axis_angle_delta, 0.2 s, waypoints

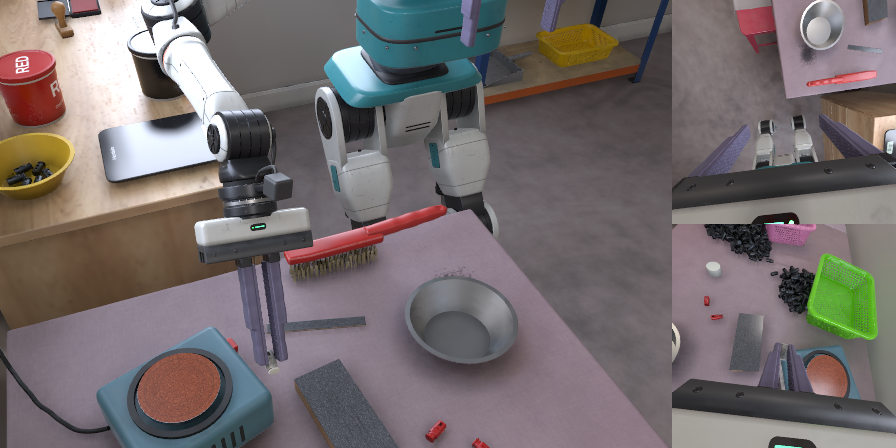R 653 -520 137, 62 -10 -78, 2 -99 14, 12. L 369 -51 344, 0 0 -100, 0 -100 0, 128. Camera 1120 -616 764, -69 27 -67, 36 93 0

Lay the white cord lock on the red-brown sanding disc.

right position: -1.5 -5.1 0.0; rotation: 0.00 0.00 -1.00 5.0; gripper: 0.0
